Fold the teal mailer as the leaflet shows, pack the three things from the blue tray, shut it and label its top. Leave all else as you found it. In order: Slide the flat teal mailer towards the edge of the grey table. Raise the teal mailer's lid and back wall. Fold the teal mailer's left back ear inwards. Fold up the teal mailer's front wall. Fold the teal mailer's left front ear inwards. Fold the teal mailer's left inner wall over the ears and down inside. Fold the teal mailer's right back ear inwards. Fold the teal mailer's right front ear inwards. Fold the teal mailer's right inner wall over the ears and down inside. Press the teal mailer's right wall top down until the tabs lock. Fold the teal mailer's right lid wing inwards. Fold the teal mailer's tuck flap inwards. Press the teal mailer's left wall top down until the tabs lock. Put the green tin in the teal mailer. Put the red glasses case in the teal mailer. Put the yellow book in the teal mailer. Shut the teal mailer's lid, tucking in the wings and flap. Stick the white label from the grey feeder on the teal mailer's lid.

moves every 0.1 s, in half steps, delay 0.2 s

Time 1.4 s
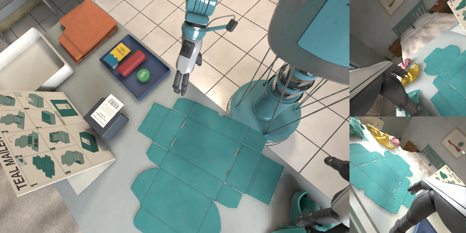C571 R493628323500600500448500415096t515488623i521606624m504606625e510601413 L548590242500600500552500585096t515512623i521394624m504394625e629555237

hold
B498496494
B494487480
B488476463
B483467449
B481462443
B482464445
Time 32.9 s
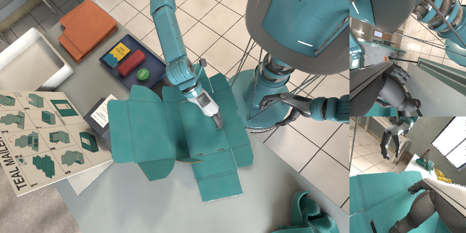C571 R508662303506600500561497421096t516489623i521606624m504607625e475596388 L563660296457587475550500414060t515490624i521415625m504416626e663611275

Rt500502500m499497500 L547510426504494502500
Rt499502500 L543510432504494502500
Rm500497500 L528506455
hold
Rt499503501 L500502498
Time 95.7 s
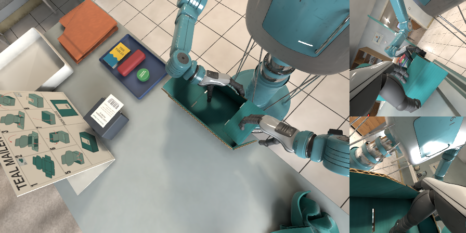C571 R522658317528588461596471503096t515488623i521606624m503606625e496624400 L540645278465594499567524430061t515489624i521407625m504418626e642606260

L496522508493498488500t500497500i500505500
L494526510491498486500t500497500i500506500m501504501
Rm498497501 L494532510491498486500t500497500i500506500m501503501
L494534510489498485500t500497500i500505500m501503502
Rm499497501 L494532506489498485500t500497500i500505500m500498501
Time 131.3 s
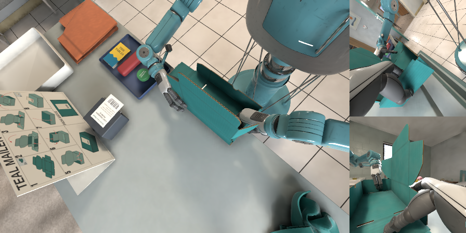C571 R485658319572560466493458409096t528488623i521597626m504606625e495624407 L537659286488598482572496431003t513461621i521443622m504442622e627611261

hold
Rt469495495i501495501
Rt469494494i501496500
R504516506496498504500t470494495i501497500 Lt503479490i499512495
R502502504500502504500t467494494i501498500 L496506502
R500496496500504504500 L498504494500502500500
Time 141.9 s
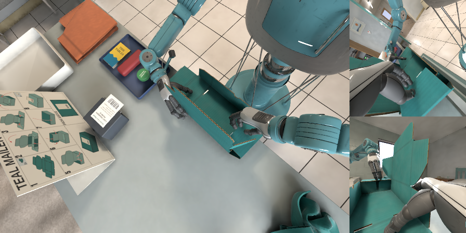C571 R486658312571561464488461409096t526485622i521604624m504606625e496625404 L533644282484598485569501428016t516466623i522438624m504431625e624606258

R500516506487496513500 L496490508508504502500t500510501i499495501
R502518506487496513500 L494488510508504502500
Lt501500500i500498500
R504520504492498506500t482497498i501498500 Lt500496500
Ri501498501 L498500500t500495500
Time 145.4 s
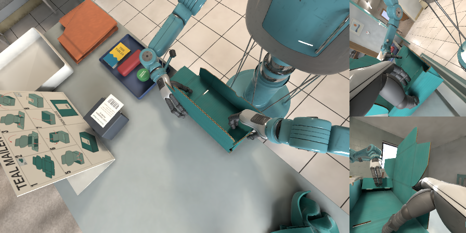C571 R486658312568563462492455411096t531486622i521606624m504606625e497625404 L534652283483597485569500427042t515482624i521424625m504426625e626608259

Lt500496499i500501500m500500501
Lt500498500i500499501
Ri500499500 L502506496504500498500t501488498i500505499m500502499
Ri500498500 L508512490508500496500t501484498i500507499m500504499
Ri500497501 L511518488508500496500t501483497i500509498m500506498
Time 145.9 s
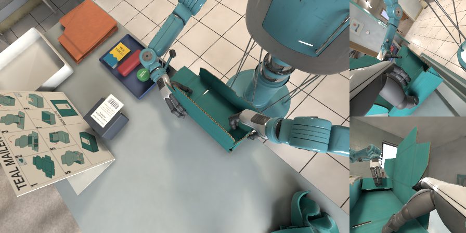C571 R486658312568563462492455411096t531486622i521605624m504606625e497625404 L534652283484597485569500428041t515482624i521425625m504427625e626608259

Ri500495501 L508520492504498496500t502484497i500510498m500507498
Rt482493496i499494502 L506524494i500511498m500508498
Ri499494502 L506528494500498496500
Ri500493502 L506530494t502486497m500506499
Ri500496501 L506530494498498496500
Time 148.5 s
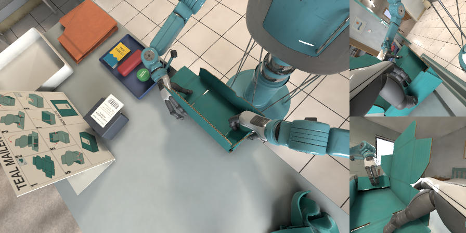C571 R486660312568563463484463408096t529486621i521595627m504606625e497625405 L534654283485598488571502429034t513481624i521432624m504432623e626609260

R492520504500508500500i500506499 Lt504467490i499515496m500506498
R496518504i500508499
Rt480498498i500507498 Lt505465489i500516495m500507498
Rt479499498
Rt478499498
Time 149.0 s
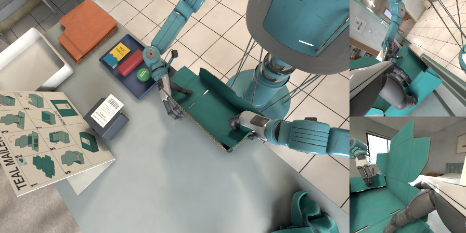C571 R484660312567563461477468408096t527485621i521603625m504606625e498625408 L534654283485598488571502430034t513481624i521432624m504432623e626609260

Ri500501500 L498520504t503475494i500511497m500505499
R502516504492492508500t477499498 L498512502500502498500t501493499i500503499m500501500
R506514502488486509500 L500504498500502500500t500501500i500499500m500499500
R506512502485484511500t476499498 L500502496498502498500t500501500i500498500m500498500
R506512504483486511500 L502504494496502496500t500501500
R504512506483488511500t475499498 L504502494494504496500
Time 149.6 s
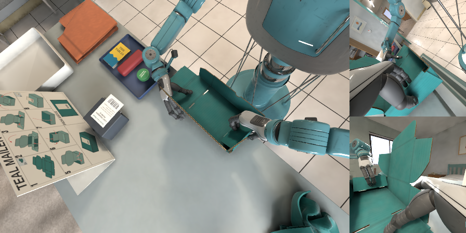C571 R485660312568563462480466408096t527485621i521606624m504606625e497625407 L534653283485598487571502429036t513482624i521431624m504432624e626609260

R502514506484492509500 L504500492492504494500
R502516506t474499497 L504496492488500489500
R500518504490496506500t473499497 L502490492483496483500
R500520504t472499497 L500484494479494477500i500504500
Rt472499497 L496482496477492473500m500503499
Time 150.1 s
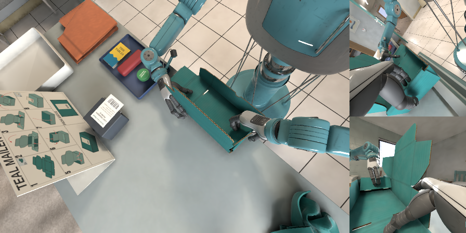C571 R486658312568563462488459410096t527486621i521606624m504606625e497625405 L535653282489598482569494428041t513483624i521427624m504428624e625608259

L494482498477492471500i500505499
Rt471500497 L492482502479494473500i500505499
Rt470500496 L488484507483496479500i500505499m500499500
Rt470501496 L483486511487496485500m500499500
R500522502492498508500 L488492505492498492500
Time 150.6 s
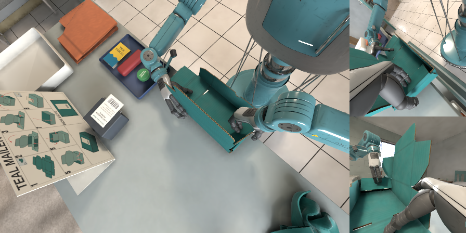C571 R486658312569563463488459410096t527486622i521606624m504606625e497625405 L535647281512592463569466436038t513483624i521429624m504430623e610604258

hold
Rt473501497i500501500 Li500499500
Rt474501497
Rt475500497 Li500498500
Rt476500497 L496504502504500500500
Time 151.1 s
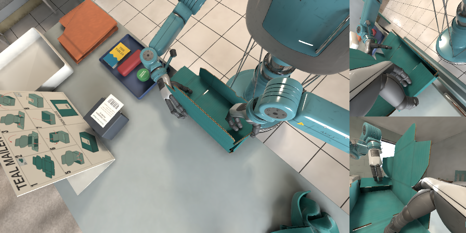C571 R486658312568563463489459409096t526486622i521606624m504606625e497625405 L534645282518589457567457440037t513483624i521432624m504429623e604602259

Rt477500497 L492506506508502504500i500498500
Rt478499497 L492510506510502506500
Rt479499497 L496512502510502506500i500498501
Rt479499498 L496510502508502504500
Rt481499498 L494508506506500504500
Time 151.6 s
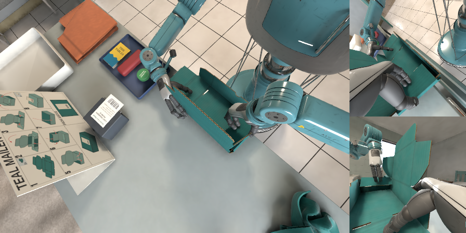C571 R486658312568563463489459409096t528486622i521605624m504606625e497625405 L533646284515591462568462437038t513483624i521430623m504429623e605603259

Rt482499498 L492512506t502496500i500497501m500497502
Rt483498498i501502499 L494516504t503490500i500501501m500499502
Rt484498498 L496520502i500502500
Rt483498498 L498524502
L498524502
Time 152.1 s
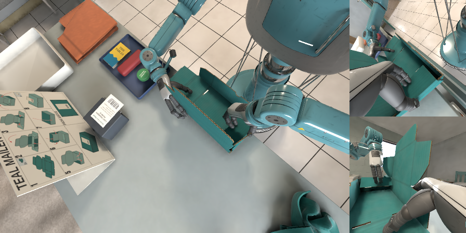C571 R486658312568564463490459410096t529486622i521605625m504606625e497625404 L532648285513593465569466436044t513488624i521428625m504428625e606605260

L498518502t503486499i500501500
Ri500504498 Lt503484499
Ri500505498 Lt503483498i500501500m501501499
Lt503481498i500502500
L498512502t503480498
L502502498t503479498i500503500m500501500
L504492496t503478498i500504499
L502484498502502502500t503479498
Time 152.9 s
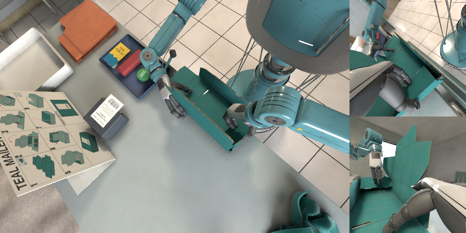C571 R486658312568563463490458410096t529486622i521605624m504606625e497625404 L532649285513593465569466436045t513490624i521431625m505429624e606605260

Ri501504498 L498480502504502502500t503481497i500506498m500501499
Lt502483497i500505499m500503499
L494496506t502489498i500501500m500501500
Lt501492499i500498501m500499501
Lt501494499i500497501
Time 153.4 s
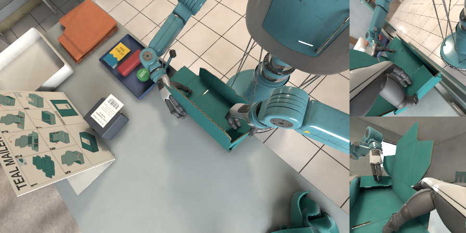C571 R486659312568563463490458410096t530486621i521606624m504606625e497625404 L533646284512593466569468435032t514480624i521435623m504431624e607604259

Rt482497498 Lt501496500i500496501m500498501
Lt501496500
Lt501497500i500497501
Lm500499500
hold
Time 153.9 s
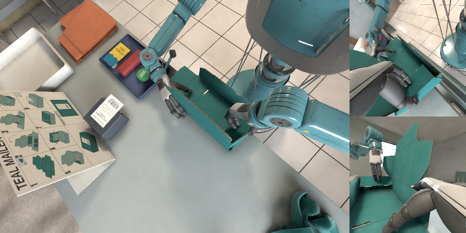C571 R486659312568563463490458410096t530486621i521606624m504606625e497625404 L532646284512593466568468435036t514482625i521431625m504430625e607604259

Lt501497499i500499500
hold
hold
Lt500499500i500497500m500497500
hold
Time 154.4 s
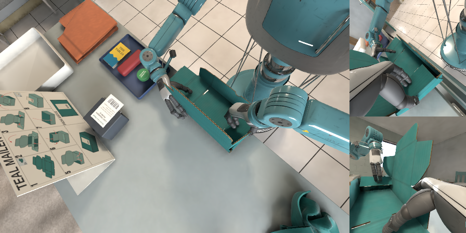C571 R486659312568563463490458410096t530486621i521606624m504606625e497625404 L532646284512593467568468435038t515482624i521429625m504429625e607604259

Ri500505497
Lt500499500
Ri500505497
Ri501505497
Ri501505497
Ri501505497 Lt500499501
L498506500i500499500
L498512500
Rt482496498 L498516500t501499500
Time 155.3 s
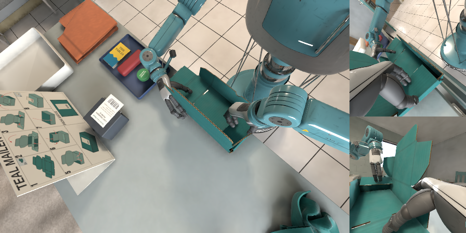C571 R486659312568563463490458410096t530486621i521607624m504606625e497625404 L532645285512593466568468434039t515481624i521426625m504426625e607604259

L496520500
L496524500
L498526500t502496499
L500530498t502493499
R506520502 L500532496t502491499
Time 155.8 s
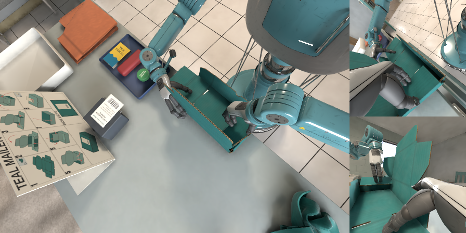C571 R486658312568564463490458410096t530486622i521608623m504606625e497625404 L531646286512593465568467435044t514485625i521426625m504426625e605604260

L502532496t503488499
Lt503486500
Rt483495497 Lt504483500
L504528492t504481499
Lt505480499
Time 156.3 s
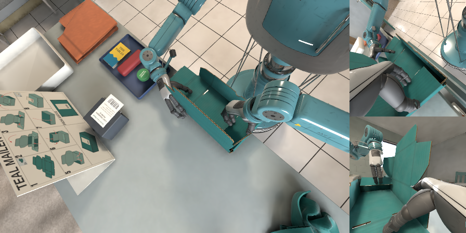C571 R486658312568563463490458410096t529487622i521608623m504606625e497625404 L530647286512592464568466436048t513490624i521426625m504426625e604605261

Lt505479498
Rt483494497 Lt505477498
L504530492t505476498
Ri500504498 L507530488t506475497
L509530486t506474497
L511532486t506474496
L511532486t506475496
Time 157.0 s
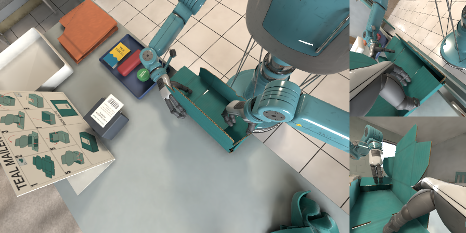C571 R486658312568563463490458410096t529487622i521608623m504606625e497625404 L531647286513592463568465436045t514486625i521425625m504426625e604605260

L511534488t506476496i500502500
Rt483493497i501503498
Ri501503498 L506536492
Ri501504498
Rt483493496
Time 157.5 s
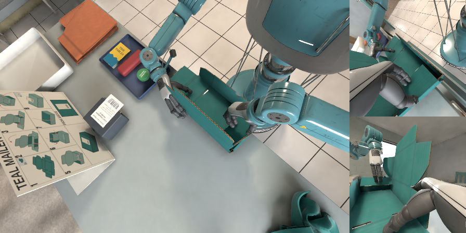C571 R486658312568563463490458410096t529486622i521607624m504606625e497625404 L532646285512592463569465436039t514480624i521425625m504426625e606604260

hold
Rt481492496
Rt483491495 Li500502500
R496504496500500500500 L496502496500500500500t507481497
Rt483491495
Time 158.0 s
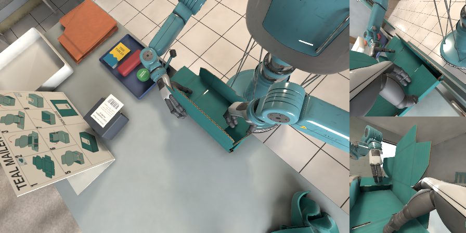C571 R486658312568563462490458410096t529486622i521607624m504606625e497625404 L532646285512592463569466436039t514479624i521425625m504426625e606604260

R496504500t484493496 L496506500
Rt486497498i500501499 Lt502492498
Rt488498498i500499500 Lt501495499i501500500
Rt490498498 Lt501497499
Rt489498498 Lt501499499i500499500
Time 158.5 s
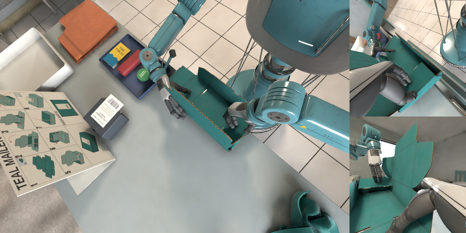C571 R486657311568563463489459409096t522481620i521606624m504606625e497625404 L532645284513592462569465436028t518470624i521427625m504426625e605604259

Rt488498499 Lt500500499
R500514504t491498499i500504499 L502516498504500500500t500502500i499498500
R504522508494498506500i500505498 L506532496510500500500t500503500
R508526508t493499498 L508538494510500502500t500502500
L510538492t500500501
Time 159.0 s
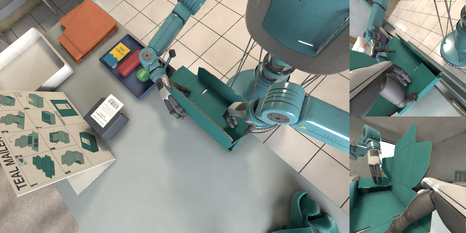C571 R485657311568563463489459409096t524481621i521605625m504606625e497625404 L532646284512593464569466436035t517476624i521426625m504426625e606604259

R508526502496498502500 Lt502500501
R508522502t490495497 Lt502500502
Rt488497499i500499501 L509536488506502498500t503500502i501499500
Rt488499500
Rt487500500
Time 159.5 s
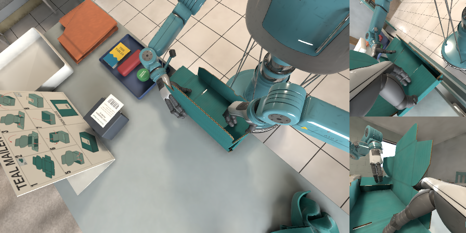C571 R486658312568564463490458410096t528483620i521608623m504606625e497625404 L532646285511593465569468435038t514479623i521426625m504426625e606605260

Rt487501500i500498501 Lt504500501
Rt486501500 Lt504501501
L507534488506500500500
Rt485500500 L504530492508500502500
Rt481501500i500499500 L504526494510502504500
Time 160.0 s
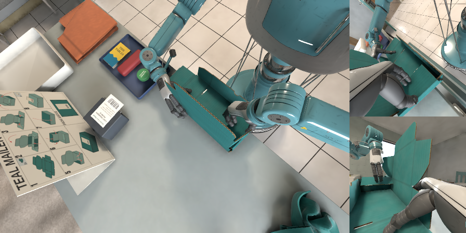C571 R486659313568564463490458410096t528484620i521606624m504606625e497625404 L531646285511593466569468435038t514479624i521425625m504426625e606604260

Rt484501500 L502522494510502504500t504500501
Rt480502500 L502518496512502509500t505500501
Rt483501500i501500500 L502516498513502513500
Rt479502500 L502516498t504497501
Rt482501500
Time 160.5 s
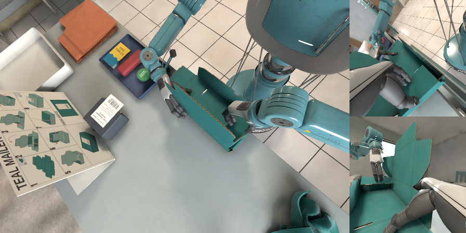C571 R486659312568564464490459409096t527484619i521605624m504606625e497625404 L531645286506595470569474433043t515484625i521425625m504426625e608605259

Rt478502500 Lt504494500i500500501
Rt481502500i500500499 Li500501500
Rt477502500i500499500 Lt504492500
Rt480502500i500499500
Rt479502500i499495502 Lt500501500i500485501m500486501
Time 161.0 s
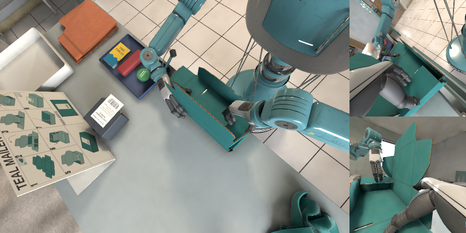C571 R486658312568564464490459409096t526483619i522604624m504606625e497625405 L531645286504596472570477432044t515485625i521426626m504426625e610605259

Ri499494502 Lt500501500i500488501m500483502
Rt479503500i499494502 Li501483500m500483502
Rt478503500 L502518494504500502500t501498500i502483498m500482500
Li502483497m500482498
Ri501498500 Li502483495m500482497
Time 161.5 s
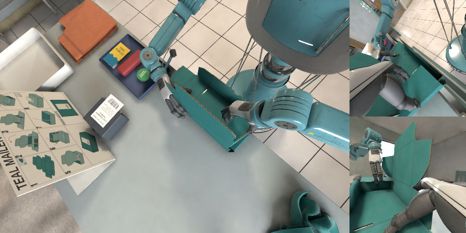C571 R486658312568564464490459409096t525483619i520599626m504606625e497625405 L531646286504596472570477432066t514490625i522409626m504408627e610606259

Rt477503499 Lt501495500i501483494m500482496
Li501484493m500483494
Ri501496501 Li501484492m500483493
Rt477504500i501495502 Li501485490m500485493
Li501487491m500489495
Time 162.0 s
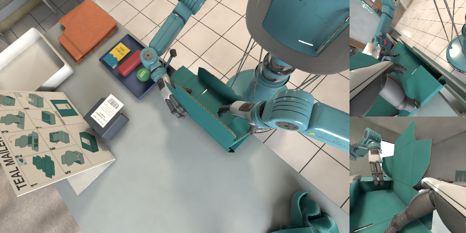C571 R486658312568564464489460409096t525482619i521599626m504606625e497625405 L531646286503596472570478432094t514490625i524382618m504379621e610606259

Rt476504500i501497501 Lm500492497
Ri501497500 Lm500494497
Ri501498500 Lm500495497
Rt475505499i501499500 Lm500495497
Ri501498500 L498512498510502506500
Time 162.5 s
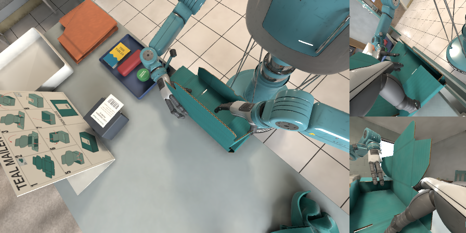C571 R486658312568564464489460409096t525482620i521598626m504606625e497625405 L531646286503596472570478432096t513491625i526366608m504362614e610606259

Rt476504499 L498510500513504513500
Rt477504499i501497501 L496510502515504515500
Rt473505499 L496510502515504515500
Rt478504500 L496512500512502511500
Rt474505499
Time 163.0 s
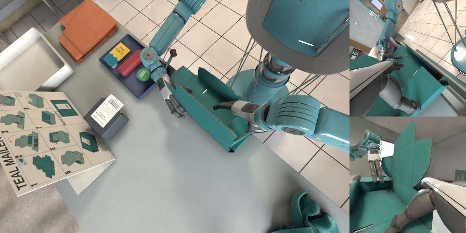C571 R486658312568564464489460409096t524482619i521598626m504606625e497625405 L530645287496598478570488430096t513494624i526366608m504358612e614607259

Rt480504499
Rt475505498
Rt473504498
Rt476504499 Lt508502500
Rt478505499
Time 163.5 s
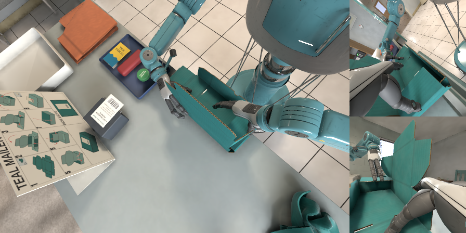C571 R486658312568564464489460409096t524481620i521598626m504606625e497625405 L530645287493598480570491429096t513495624i526366608m504358612e616607259

Rt479505499 Lt508501500
Rt480505499i500498500
Rt481505499
Rt483505500i500499500
Rt484505500i500498500
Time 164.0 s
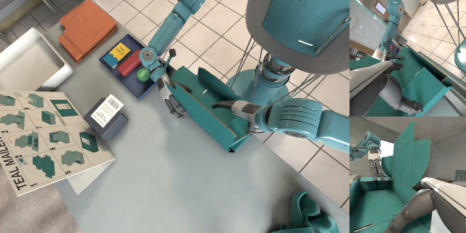C571 R486658312568564464489460409096t525481620i521598626m504606625e497625405 L529645287492598480570491429096t515498624i526366608m504358612e615607259

Rt485504500
Rt485503500 Lt506499500
Ri500497501 Lt505499500
Ri500496501 Lt505500500
Lt505500500
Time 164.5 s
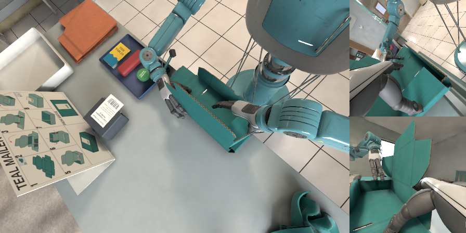C571 R486658312568564464490460409096t527482620i521598626m504606625e497625405 L529645287492598481570491429096t516499624i526366608m504358612e615607259

Ri500496501
Ri500496501 L504514500504502500500
L508514504504516502500
Rt484504500i500495501 L512514507502530502500t505498500
Rt484505500 L514514509502536502500
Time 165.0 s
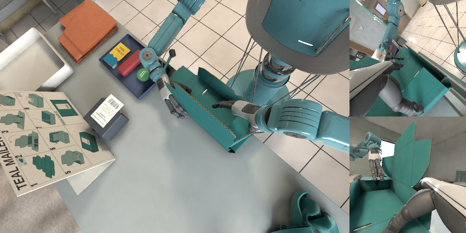C571 R486658312568564464490459409096t527481620i521597626m504606625e497625404 L530645287492598481568492427096t515501623i526366608m504358612e616607259

L516514507504538502500
L516512505504538502500t505496501
Rt484503500 L516512505504538502500
Rt484502500i501496501 L514514505504538502500
L514514503504538502500
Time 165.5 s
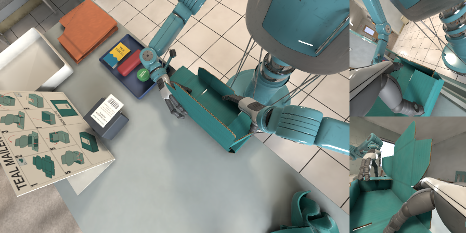C571 R486659312568564463490459409096t527483619i520596626m504606625e497625404 L533645290484597484541492409096t517502623i526366608m504358612e615605258

L514514503504538500500t503495501
L514514501504540500500
Ri501497500 L514516501502540502500t503494501
L514516499500538502500
L512518499500538502500
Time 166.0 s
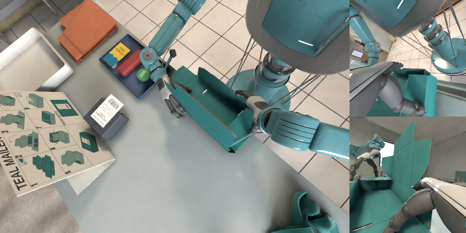C571 R486658312568564463489459409096t527482619i520596627m504606625e497625404 L536645291479597489508491401096t519503623i526366608m504358612e613604257

Ri502498501 L512518499500538500500
L512518497498538500500
Ri501497501 L510518496498538502500
L508518496500540504500
L508518494500540502500
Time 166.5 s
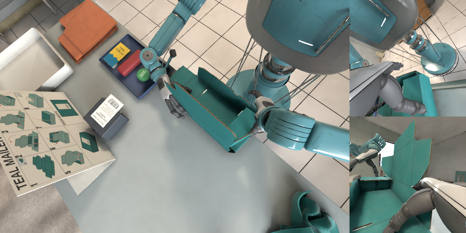C571 R486658312568564463490459409096t527482619i521597626m504606625e497625404 L540646290474596491477485404096t522503623i526366608m504358612e611602257

L506518494500540502500
L504518494502536502500
Ri501498500 L500516496504524500500
L496516498
L494516500
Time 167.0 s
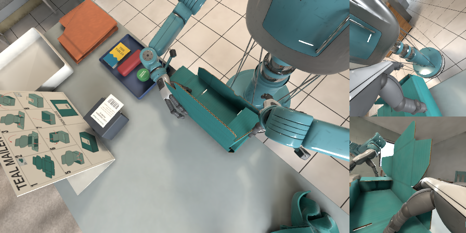C571 R486658312568564463489459409096t527482619i521597626m504606625e497625404 L543646289468594496450479416096t524501623i526366608m504358612e610601256

Ri501496501
hold
Lm500515509
L494516500506504496500m500516510
Ri501497501 Lm500517509
Lm500517507
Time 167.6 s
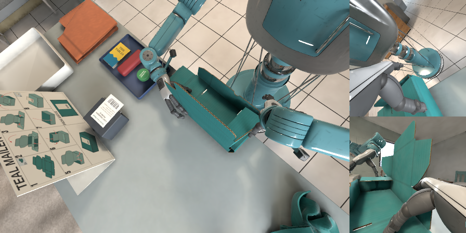C571 R486658312568564463490459409096t527482619i521596626m504606625e497625404 L543646289467594496448478417096t524501623i526366608m504361614e610601256

Lm500518506
Ri501498500 Lm500518505
Lm500518504
Ri501499500 Lm500515502
Ri501498500 Lm500511500
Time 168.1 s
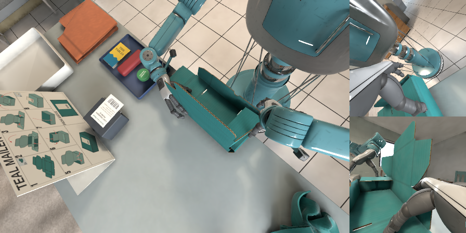C571 R486658312568564463489459409096t527482619i521597627m504606625e497625404 L543646289467594496448478418096t524502623i526366608m504391627e610601256

Ri501497501 Lm500509500
Lt499495501m499510499
Ri501496501 Lt497495500m499511499
Ri501498500 Lt494494500m499510499
Lt493493499m500508498
